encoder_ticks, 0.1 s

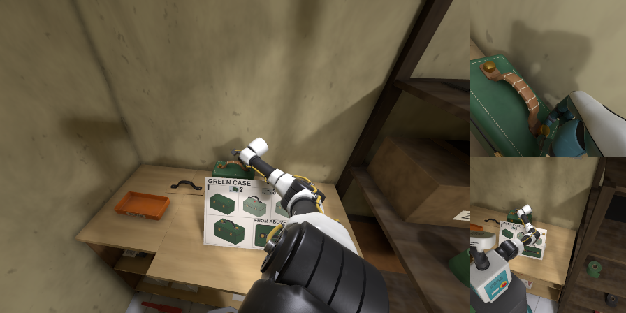R joints 11 56 63 35 -53 32, 406 -715 946, -1 0 -100, 69 -73 -1, 5, tips 16 33 124, 15 62 126, 7 44 65, -10 41 58, -22 41 52. Torso joints 451. Base. Head -54 37. Camera 41 -80 1568, 47 -65 -60, -81 -58 0
2175,2681,2769,2449,1443,2409,5,16,33,124,15,62,126,7,44,65,-10,41,58,-22,41,52,451,0,0,2048,1428,2466

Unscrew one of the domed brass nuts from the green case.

2181,2719,2731,2667,1493,2100,0,15,36,123,16,54,123,7,44,64,-10,41,57,-21,40,53,451,0,0,2048,1428,2466
